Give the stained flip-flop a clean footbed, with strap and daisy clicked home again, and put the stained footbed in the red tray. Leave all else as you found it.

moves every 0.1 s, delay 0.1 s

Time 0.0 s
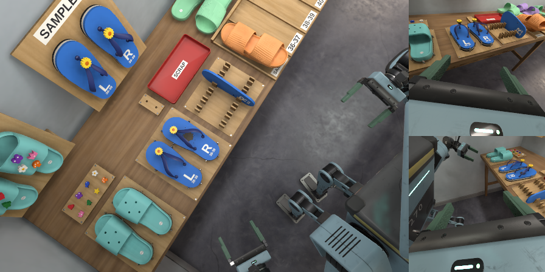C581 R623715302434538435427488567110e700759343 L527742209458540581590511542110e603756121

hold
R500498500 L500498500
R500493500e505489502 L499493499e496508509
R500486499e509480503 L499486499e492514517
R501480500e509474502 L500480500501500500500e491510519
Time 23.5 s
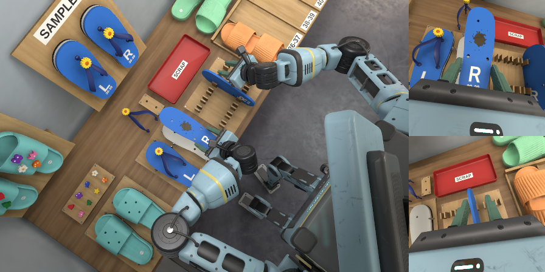C581 R518741355444571543561500580036e621714353 L498745291441567544560500580062e477683215

B535513438
B533512440
B528510449
B520507464
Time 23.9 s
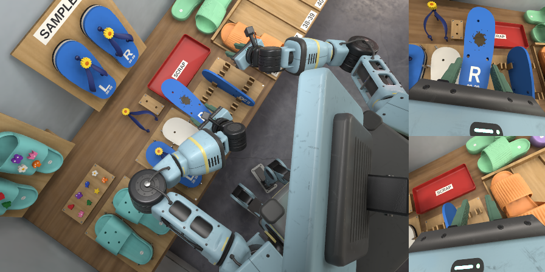C581 R526741373452571552574500568036e628713353 L496746314450568554573500569062e463683242

B509504483
hold
hold
hold
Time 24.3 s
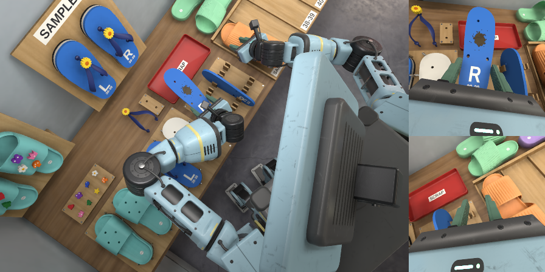C581 R530741378455571554577500564036e631714352 L497746320452568556576500565062e459683253

hold
hold
hold
hold
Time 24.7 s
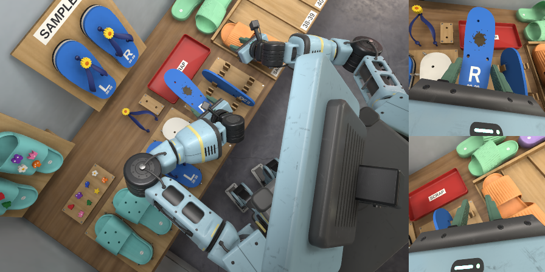C581 R530741378455571554577500564036e631714352 L497746319452568556576500565062e460683253

hold
hold
L495501507497505499500
L490501513494510498500
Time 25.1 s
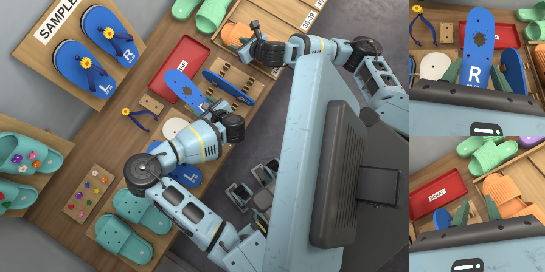C581 R530741378455571554577500564036e631714352 L497746320453568556577500564062e459683253

L486502518491513496500
L484504520490515495500
L483505523491516495500
L482506523492516495500e495488494
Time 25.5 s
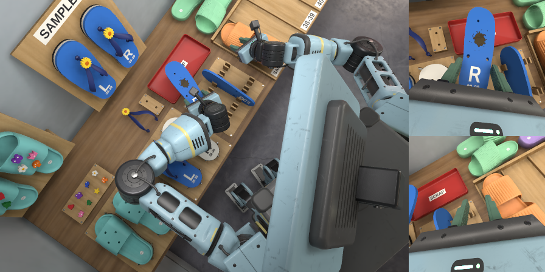C581 R530741378455571554577500564036e631714352 L490747328468578554588503548062e456679249

L482508523494517494500e497490496
L481509522495517494500
L481510522497518495500
L483511521499519495500
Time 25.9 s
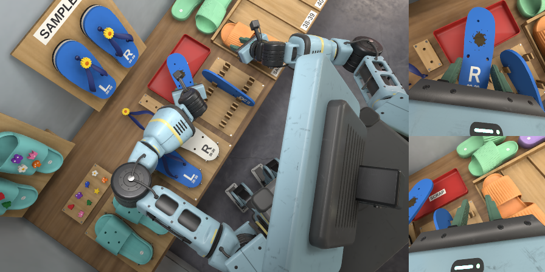C581 R530741378455571554577500564036e631714352 L482751338488584553597498525062e454675247

L485511520501519495500
L485510518503519496500
L487510516505518497500
L488509514506517498500
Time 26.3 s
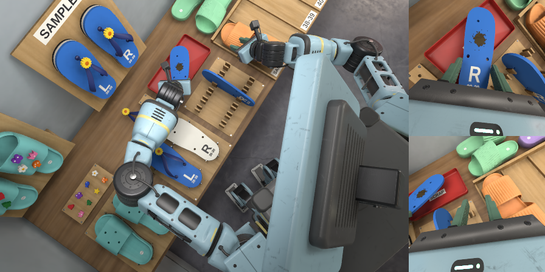C581 R530741378455571554577500564036e631714352 L476755346509583555600491497062e455678247

L490508512507518499500
L491508511507518499500
L492509509508518500500
L493508509509518501500
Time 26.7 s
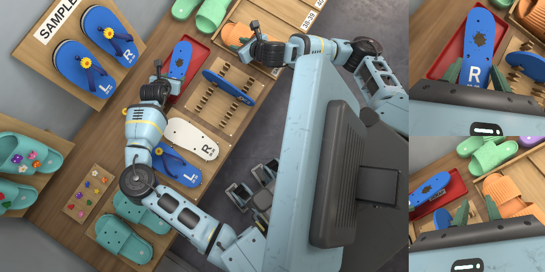C581 R530741378455571554577500564036e631714352 L471759352526577558595490471062e456689247

L494507508509518501500
L495506507509517501500
L497505505508514501500
L497504504506511502500
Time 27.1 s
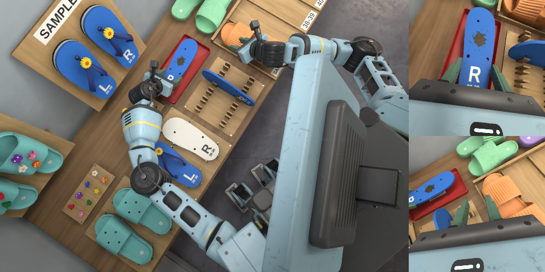C581 R530741378455571554577500564036e631714352 L469762355540570560585496447062e462701249

L498502502504507501500
hold
L500500500
hold
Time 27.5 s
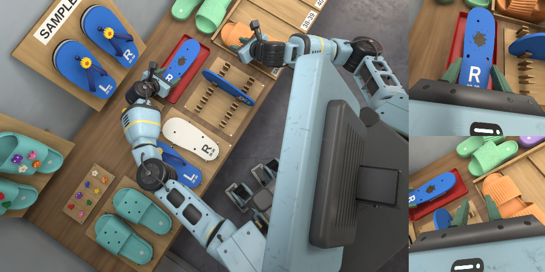C581 R530741378455571554577500564036e631714352 L468762356544567560580500441062e465704252

L500501500
L499509499500499501500
L497519497500497501500
L497524496500497501500
L498524497500497501500
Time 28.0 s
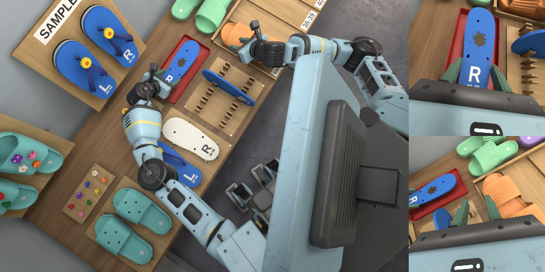C581 R530741378455571554577500564036e631714352 L468766355542568560581501442062e466705252

L499521499
L499516500
L500509500
hold
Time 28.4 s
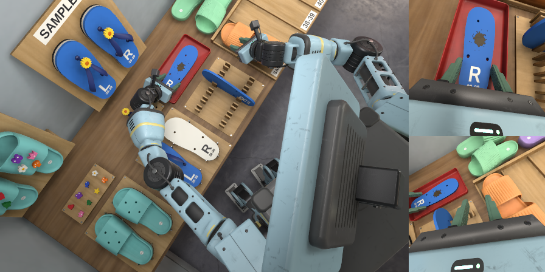C581 R530741378455571554577500564036e631714352 L467775355540568561583501444063e470710254

hold
L500501500500500500525
hold
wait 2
L500501500
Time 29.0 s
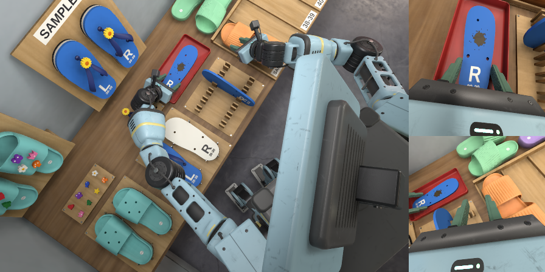C581 R530741378455571554577500564036e631714352 L467776355540568562583501444065e470710254

hold
hold
hold
L500494500
L500482500
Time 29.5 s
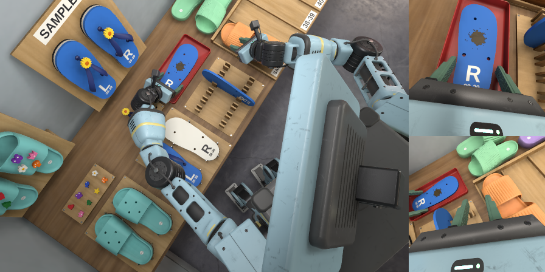C581 R530741378455571554577500564036e631714352 L467776354540568562583501444087e471710254

L500469499500499500500
L502462496500496500500
L505462491500493501500
L508465486500490501500
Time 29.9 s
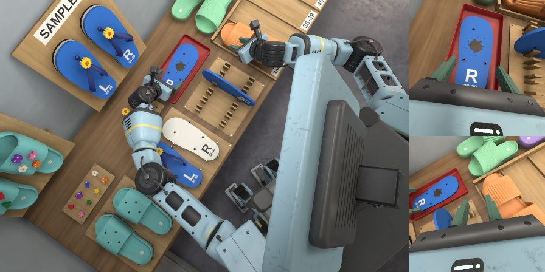C581 R530741378455571554577500564036e631714352 L467765354539568562584501446087e462704248

L511469483500487500500e474459475
L512475484500488499500e480457483
L510481487500491499500e488465490
L506492492500495499500e495482495
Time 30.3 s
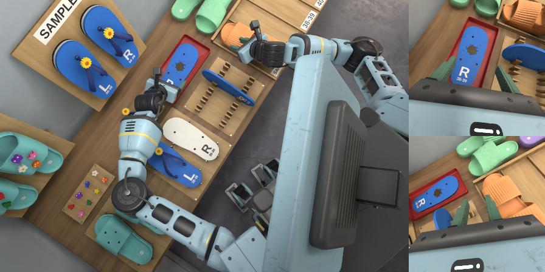C581 R530741378455571554577500564036e631713352 L471751347527568568592503461087e451688237

hold
hold
hold
B499500501
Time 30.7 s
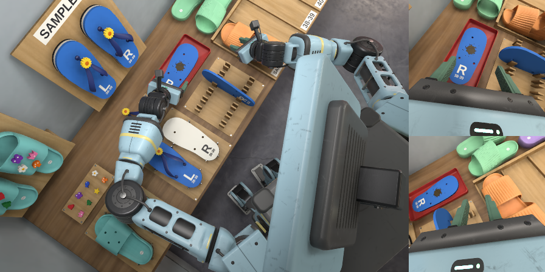C581 R530741378455571554577500564036e631713352 L473749345524568569594502466087e450683236

B494498510
B484495527
B473491545
B465489556
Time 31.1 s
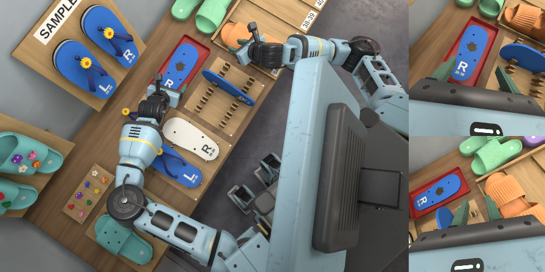C581 R527742375453571552574500567036e629713352 L471750340522568570595501469087e452683230

B462488561
B464489557
B471490547
B482494531
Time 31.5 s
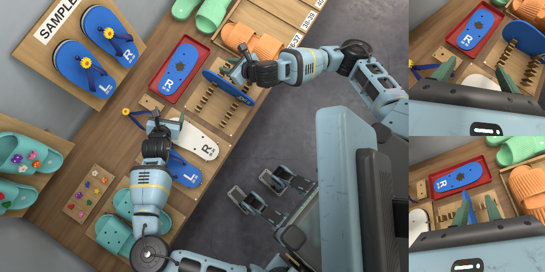C581 R518741353445571544562500579036e622713350 L469749310510568573599502485087e469683199

B493498513
hold
hold
hold
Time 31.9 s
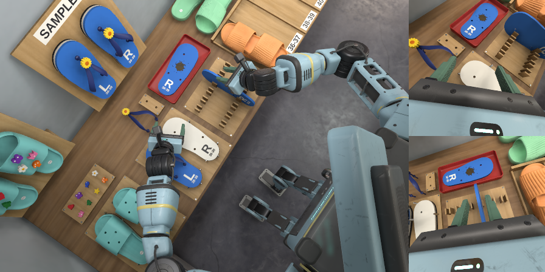C581 R515741347442571540557500582036e620713349 L469749301505568573600502491087e475683189

hold
hold
hold
hold
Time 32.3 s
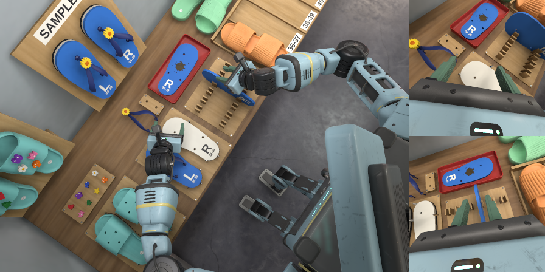C581 R515741347442571540557500582036e620713349 L469749301506568573600502491087e475683190

hold
R499502501500500500497
R493512504500499501500
R487523507499497502497
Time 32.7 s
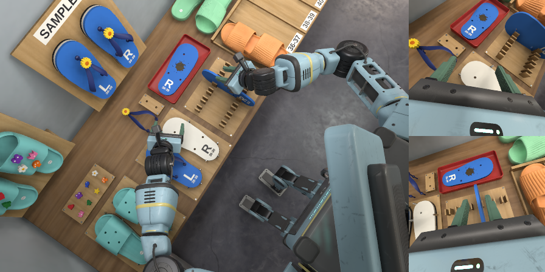C581 R515741347442571540557500582034e620713349 L469749301506568573600502491087e475683190

R485527509499497501500
R485525510500498501497
R487522508500499501500
R490518506500499501497
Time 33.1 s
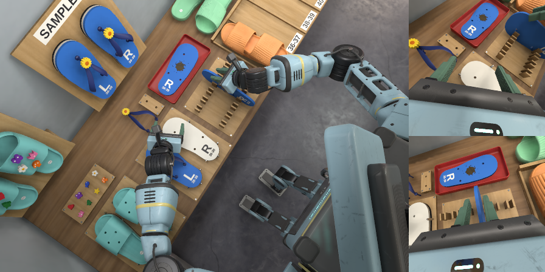C581 R509752351440570538555502584028e618717346 L468749301506568573600502491087e475683190

R494509503
R498503501500500500497
R500500500
hold
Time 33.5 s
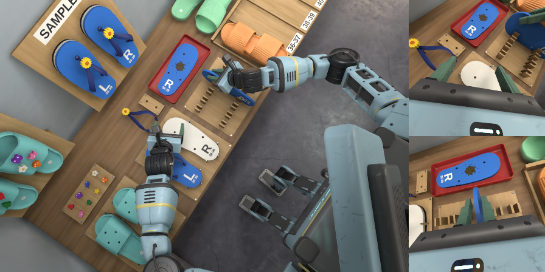C581 R506757353439570537554502584022e616718345 L468749301506568573600502491087e475683190

R500500500500500500497
hold
R500500500500500500497
hold
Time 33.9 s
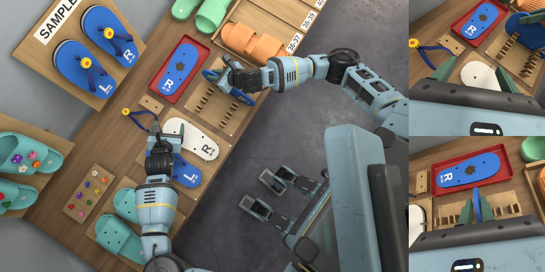C581 R506757353439570537554502584019e616718345 L468749301506568573600502491087e475683190

R500500500500500500497
hold
R500500500500500500497
hold
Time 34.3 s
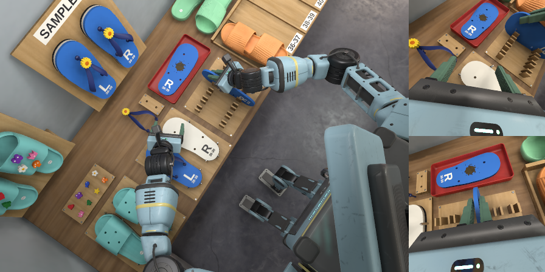C581 R506757353439570537554502584013e616718345 L468749301506568573600502491087e475683190

R500500500500500500497
hold
hold
hold
